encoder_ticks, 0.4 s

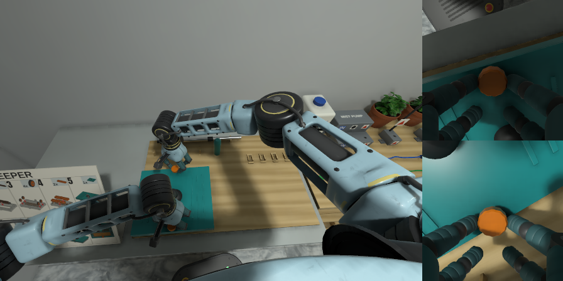R joints 79 4 -108 64 -92 69 -164, 494 15 88, 0 0 -100, 68 73 0, 25, tips 19 -20 131, 19 21 131, -19 18 131, -19 -18 131. L joints 47 32 -85 121 -131 92 148, 298 57 88, 1 0 -100, 47 88 0, 25, tips 19 20 132, 19 -21 131, -19 -18 131, -19 19 131. Torso joints 793. Base. Camera 127 -18 685, 59 -16 -79, -26 -97 0
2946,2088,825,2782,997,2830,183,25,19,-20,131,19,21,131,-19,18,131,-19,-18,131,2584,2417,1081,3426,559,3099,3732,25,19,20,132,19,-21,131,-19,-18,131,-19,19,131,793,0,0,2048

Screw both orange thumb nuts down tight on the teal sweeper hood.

2948,2120,824,2848,975,2828,744,7,19,-2,123,19,-7,119,-19,-7,119,-19,8,119,2671,2398,986,3433,599,3050,3275,6,19,-6,120,19,13,114,-19,14,113,-19,-14,113,793,0,0,2048
